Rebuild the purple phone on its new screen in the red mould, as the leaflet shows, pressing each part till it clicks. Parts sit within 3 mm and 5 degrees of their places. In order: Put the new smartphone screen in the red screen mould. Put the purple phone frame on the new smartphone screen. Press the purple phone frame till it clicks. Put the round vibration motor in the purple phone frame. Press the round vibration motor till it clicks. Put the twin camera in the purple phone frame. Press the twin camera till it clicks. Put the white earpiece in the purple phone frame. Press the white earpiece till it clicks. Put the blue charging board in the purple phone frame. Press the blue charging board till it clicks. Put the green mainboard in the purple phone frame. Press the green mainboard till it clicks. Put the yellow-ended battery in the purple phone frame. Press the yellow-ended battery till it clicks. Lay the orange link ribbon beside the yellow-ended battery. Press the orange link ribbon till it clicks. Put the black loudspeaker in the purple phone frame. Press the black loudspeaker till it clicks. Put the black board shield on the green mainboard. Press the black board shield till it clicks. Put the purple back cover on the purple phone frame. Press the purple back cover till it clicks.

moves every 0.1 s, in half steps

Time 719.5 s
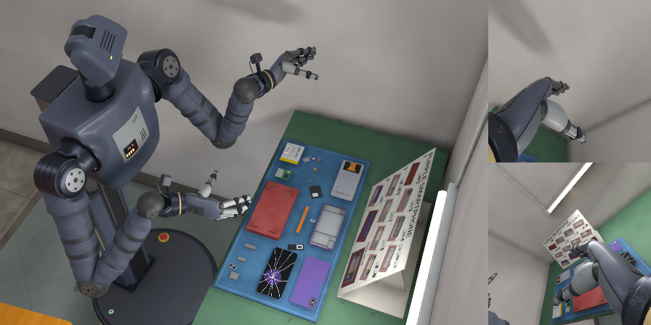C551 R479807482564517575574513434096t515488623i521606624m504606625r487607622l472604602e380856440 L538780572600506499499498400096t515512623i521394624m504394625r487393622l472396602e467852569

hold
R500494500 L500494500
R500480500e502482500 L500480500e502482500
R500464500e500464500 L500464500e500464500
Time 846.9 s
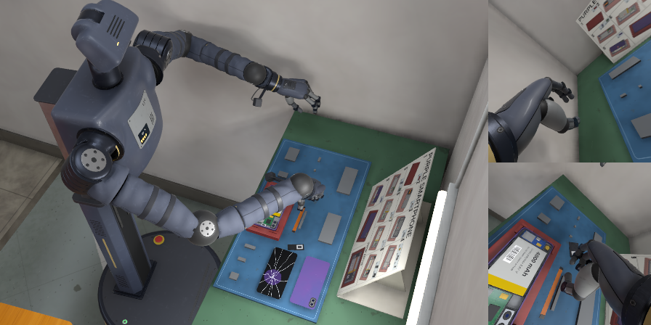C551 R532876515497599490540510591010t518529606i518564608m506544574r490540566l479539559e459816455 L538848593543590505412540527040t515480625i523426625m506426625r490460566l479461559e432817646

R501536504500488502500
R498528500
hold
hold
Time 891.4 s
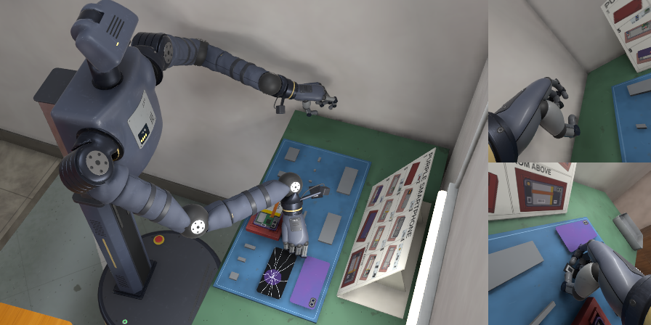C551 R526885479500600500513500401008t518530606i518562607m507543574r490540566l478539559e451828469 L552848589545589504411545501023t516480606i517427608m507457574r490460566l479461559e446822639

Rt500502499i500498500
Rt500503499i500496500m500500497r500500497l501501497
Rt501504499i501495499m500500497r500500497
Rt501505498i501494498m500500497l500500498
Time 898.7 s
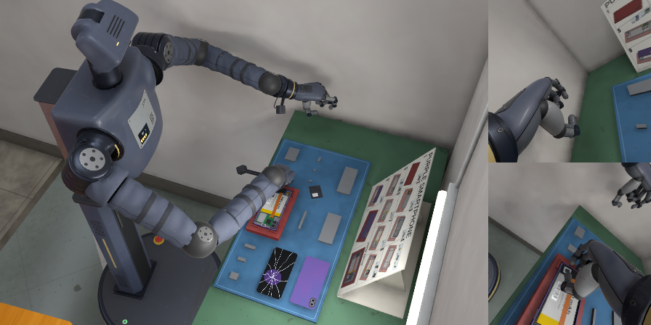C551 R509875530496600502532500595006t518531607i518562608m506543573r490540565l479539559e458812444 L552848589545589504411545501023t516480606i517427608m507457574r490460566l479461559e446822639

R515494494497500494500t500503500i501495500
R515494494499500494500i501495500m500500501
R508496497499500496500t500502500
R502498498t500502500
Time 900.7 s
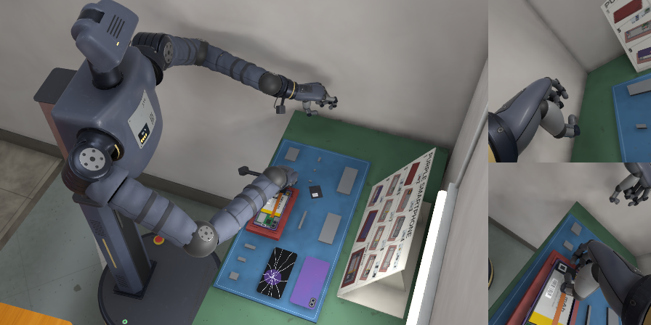C551 R512876529500600500534500594011t518528607i517566608m506544574r490540566l478539560e458812445 L552848589545589504411545501023t516480606i517427608m507457574r490460566l479461559e446822639

R500512500
R500514500
R500512500
hold
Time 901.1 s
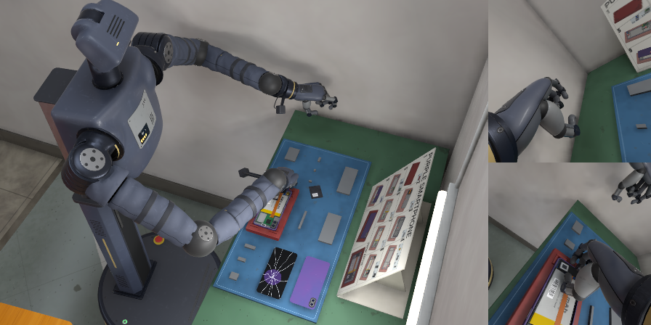C551 R512879529500600500534500594011t518528606i517566608m506544574r490540566l478539560e458813446 L552848589545589504411545501023t516480606i517427608m507457574r490460566l479461559e446822639

hold
Rt500504500i501496500
Rt500505500i501495500
Ri500495500
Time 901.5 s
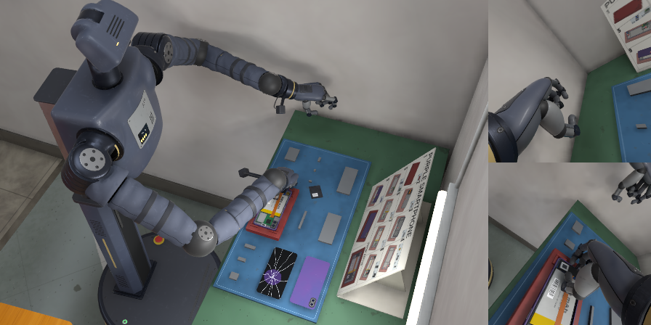C551 R512879530500600500534500594008t517530606i518564608m506544574r490540566l478539560e458813446 L552848589545589504411545501023t516480606i517427608m507457574r490460566l479461559e446822639

R498504498t500499500i500499499
Rt500501499i500497498m500500499r500500499l501500499
Rt501502499i501496498m500500497r500500497l501500497
R500504498t501503499
Rm500500497r500500497l500500497
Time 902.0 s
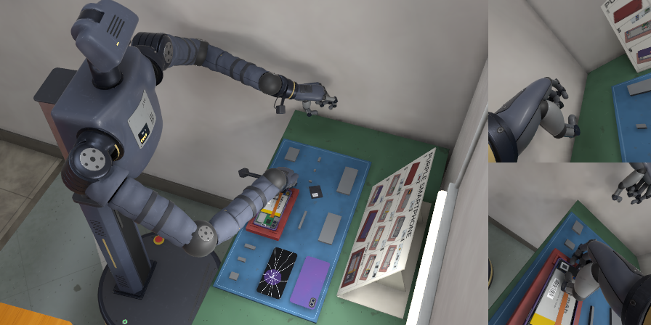C551 R512879529500600500534500594008t517530606i518564608m506544572r490540564l479539557e458813446 L552848589545589504411545501023t516480606i517427608m507457574r490460566l479461559e446822639

Rm500500497r500500497l500501498
Rm500500497r500501498l500501498
Rm500500497r500501498
hold
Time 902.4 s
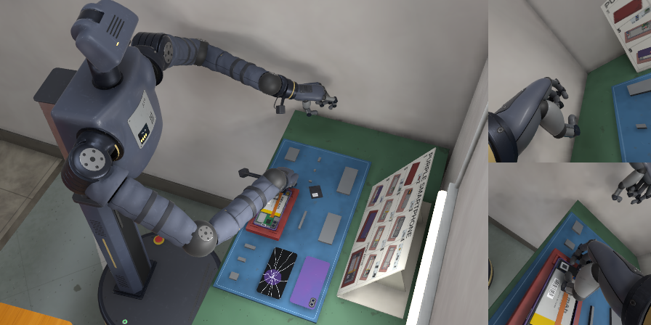C551 R512879529500600500534500594008t518531606i518564608m506544567r490541560l478540555e458813446 L552848589545589504411545501023t516480606i517427608m507457574r490460566l479461559e446822639

Rr500501499
hold
hold
hold
hold
hold
hold
hold
hold
hold
hold
hold
Rt500503499
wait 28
R498502498
R498498498
R500494498i501495498
R500490500l500500499
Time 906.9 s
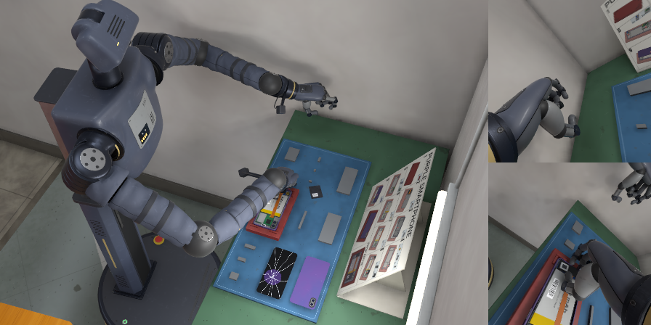C551 R512878529499600500534500594008t517531606i518564608m506544567r490542560l478540555e458813446 L552848589545589504411545501023t516480606i517427608m507457574r490460566l479461559e446822639

R500486500t500504499i501494498m500501499r500500499l500501499
R500484500t500505498i501493497m500501498r500501498l500501498
Rt501506498i501493497m500501497r500501498
Rt501507497i501493497r500501498l500501498
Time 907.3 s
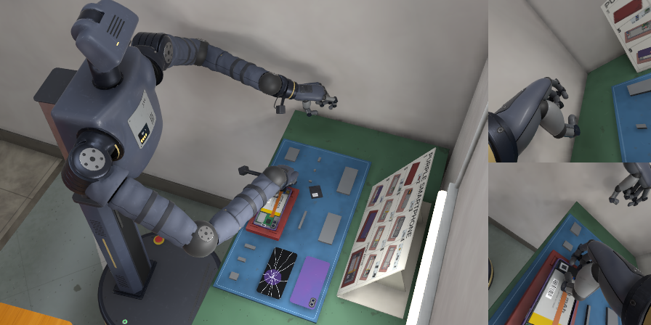C551 R512876529500600500534500594009t518530607i518563608m506545565r490542558l478541553e458812445 L552848589545589504411545501023t516480606i517427608m507457574r490460566l479461559e446822639

Rm500500498r500501498
Rt500507497
hold
Rm500500499
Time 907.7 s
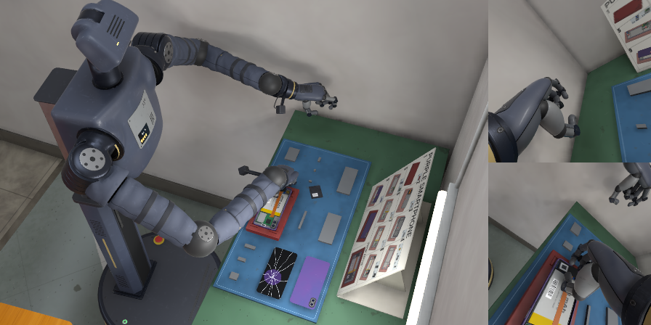C551 R512876529500600500534500594009t517530607i518563608m506545563r490543556l478542551e458812445 L552848589545589504411545501023t516480606i517427608m507457574r490460566l479461559e446822639

Rl501500499
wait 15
Rt501507496
hold
hold
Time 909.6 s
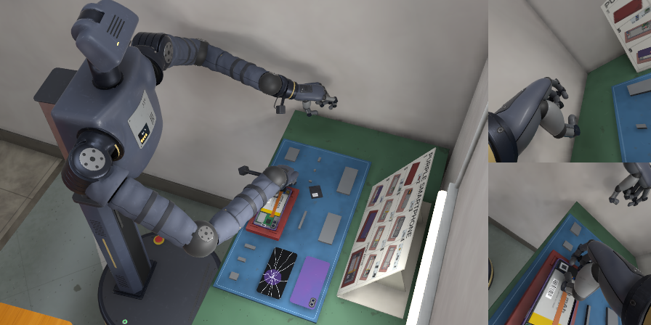C551 R512876529500600500534500594009t518530607i518563608m506545563r490543556l479542551e458812445 L552848589545589504411545501023t516480606i517427608m507457574r490460566l479461559e446822639

hold
hold
hold
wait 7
R500502500498506500500
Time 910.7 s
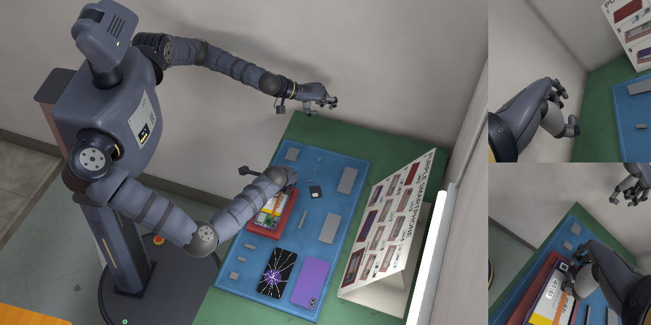C551 R512876529500600500534500594009t518530607i518563608m506545563r490543556l479542551e458812445 L552848589545589504411545501023t516480606i517427608m507457574r490460566l479461559e446822639

R502504498498512502500t500507496
R502504498498514502500
R502506498498512502500
R500508498498508502500
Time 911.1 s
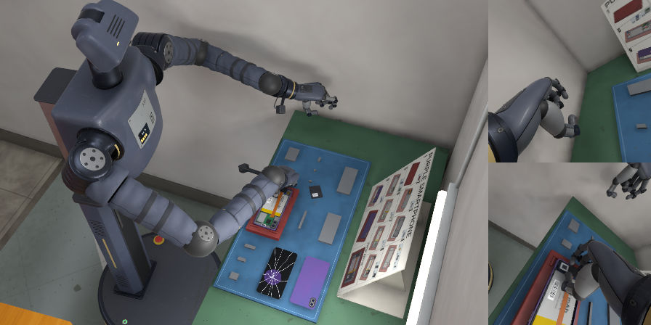C551 R513877529498600499542502591008t517531606i518563608m506545563r490543556l479542551e458813445 L552848589545589504411545501023t516480606i517427608m507457574r490460566l479461559e446822639

R500508498t501507497
R500506498500502500500
Rt501505498i501495498
Rt500502499i500498499
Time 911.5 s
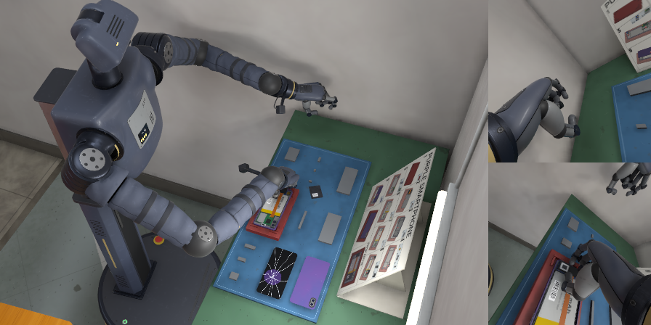C551 R513878529498600499544502590008t517531606i518563608m506545563r490543556l479542551e458813445 L552848589545589504411545501023t516480606i517427608m507457574r490460566l479461559e446822639

Rt500499500i500501500
Rt500498500i500502500
Rt500497500i500503500
hold
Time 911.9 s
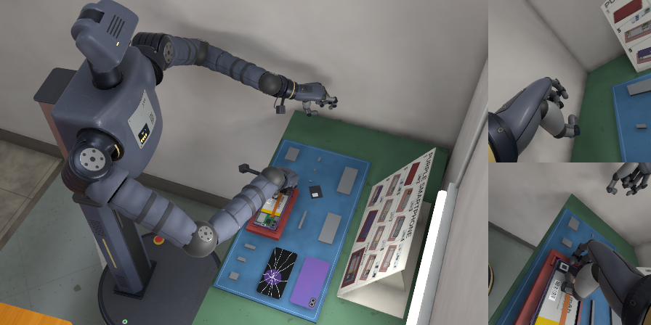C551 R513878529497600499544502590011t517529606i518565608m506545563r490543556l479542551e458813445 L552848589545589504411545501023t516480606i517427608m507457574r490460566l479461559e446822639

hold
R498492500t500498500
R498482498t500503501i499495500m500499512r500497510l500497509
R498478498502500498500t500504501
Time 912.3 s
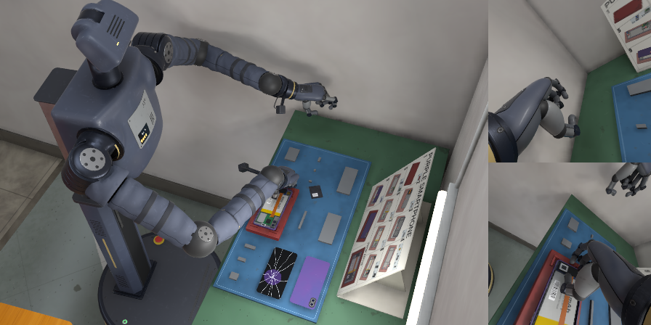C551 R512876529498600499544502590012t517528606i518566608m506544565r490542558l479541552e458813445 L552848589545589504411545501023t516480606i517427608m507457574r490460566l479461559e446822639

R497482496503500495500t500504500i500495500
R498490498501500496500t500503500i501494500
Ri501494500
Rt500502500
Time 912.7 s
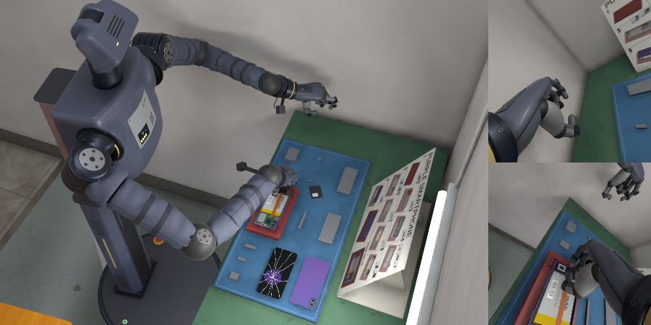C551 R512874529500600500544500590003t517533607i518558608m506544574r490540566l478539560e457812443 L552848589545589504411545501023t516480606i517427608m507457574r490460566l479461559e446822639

R500500500t500503500
Rt500503500
Rt500503500
Rt500500499i500498499
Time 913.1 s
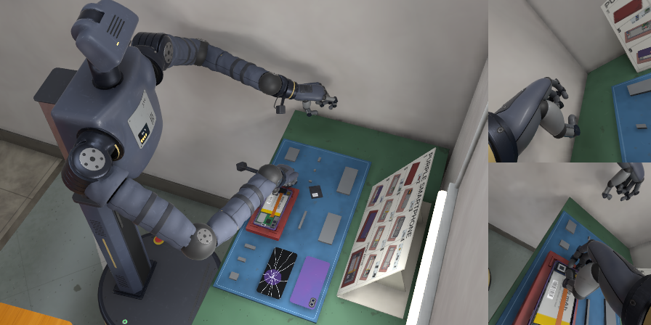C551 R512874529500600500544500590000t517536607i519556608m506544574r490540566l478539560e457812443 L552848589545589504411545501023t516480606i517427608m507457574r490460566l479461559e446822639

Rt501502498i501496498m500500498r500500498l501501498
R501500496t500500499i500499499m500499500r499500500l501500500
R513500482500496500500t500502500i499502500m500500501
R529498465500494500500t500501501m500500501r500500501
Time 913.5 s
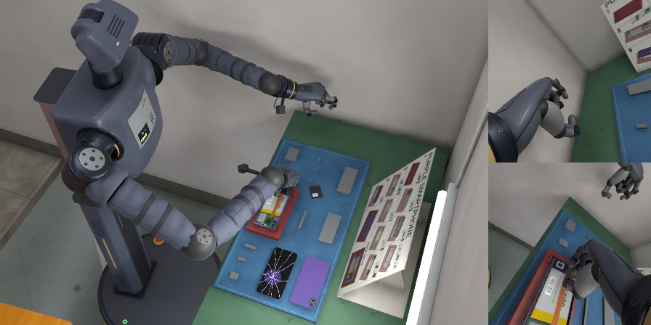C551 R514874526500600500542500591000t517537606i519555607m506543574r490540566l479539559e457812442 L552848589545589504411545501023t516480606i517427608m507457574r490460566l479461559e446822639

R537498454502492500500
R539500449502492500500
R532506457500494500500e503490495
R523512468500496500500
